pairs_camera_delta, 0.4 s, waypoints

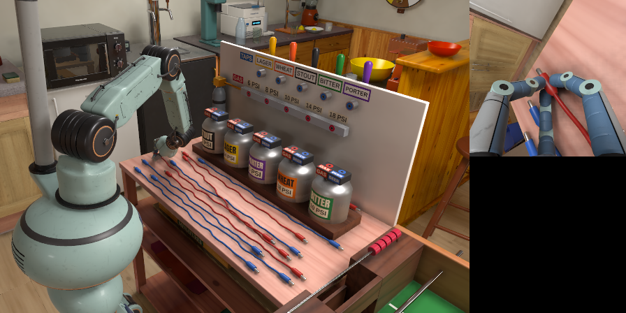R -335 -11 1732, -54 29 79, 43 90 -3, 10, tips 0 -12 144, 13 4 145, -13 3 145. Base. Camera 844, 3 -88 -47

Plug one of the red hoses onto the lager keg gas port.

position x=+47 y=-103 z=-78 rotation rx=-10.5 ry=+2.8 rz=-23.7 grip=-10 thumb thumb_x=+0 thumb_y=+9 thumb_z=-5 index index_x=-18 index_y=-6 index_z=-10 middle middle_x=+18 middle_y=-5 middle_z=-10 | base forward=+0 left=+0 turn_left=+0.0
